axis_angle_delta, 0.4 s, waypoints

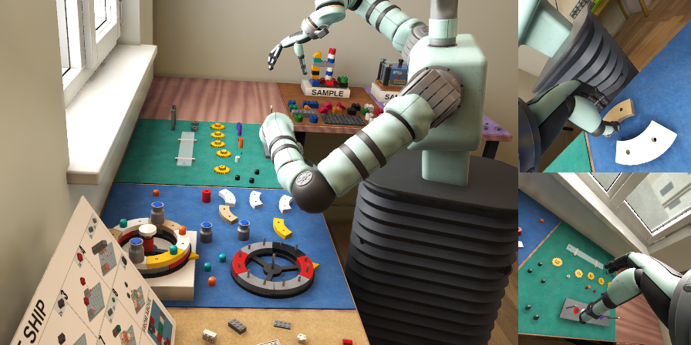R 447 -108 1056, 0 0 -100, 100 0 0, 81, tips 13 -10 103, 18 89 104, 3 90 105. L 316 109 780, -1 0 -100, 95 31 -1, 34, tips 13 -16 104, 18 -62 105, 3 -63 105. Base. Camera 162 1348 1428, 21 -88 -43, -96 -26 8

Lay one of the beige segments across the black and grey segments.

right position: 0.0 0.0 0.0
left position: 0.0 0.0 -1.3; rotation: -0.39 -0.92 0.00 0.4; gripper: 2.0; thumb: 0.0 -0.8 0.0; index: 0.0 0.6 0.0; middle: 0.0 0.8 0.0
base: 0.0 0.0 0.0
